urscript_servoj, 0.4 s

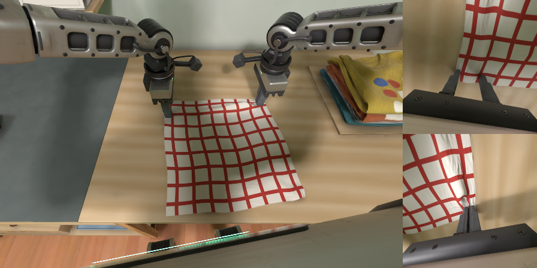R joints 86 47 -110 92 -93 68 -41, 466 -253 814, 0 0 -100, 100 -6 0, 2. L joints 90 7 -116 70 -80 65 -37, 488 17 814, 0 0 -100, -99 15 0, 44. Torso joints 397. Base. Head -10 58. Camera 106 -12 1256, 52 -9 -85, -17 -98 0
servoj([1.5077, 0.8263, -1.9118, 1.5981, -1.6307, 1.1829, -0.7199]) # right
rq_move(250) # right
servoj([1.5645, 0.1164, -2.0330, 1.2251, -1.4049, 1.1344, -0.6534]) # left
rq_move(152) # left
set_torso([0.397])
set_base([0.000, 0.000, 0.0000])
set_head([-0.1751, 1.0126])

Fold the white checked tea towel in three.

servoj([1.4997, 0.8220, -1.9152, 1.5889, -1.6321, 1.1772, -0.7232]) # right
rq_move(248) # right
servoj([1.5607, 0.1179, -2.0357, 1.2258, -1.4091, 1.1284, -0.6528]) # left
rq_move(175) # left
set_base([0.000, 0.000, -0.0001])
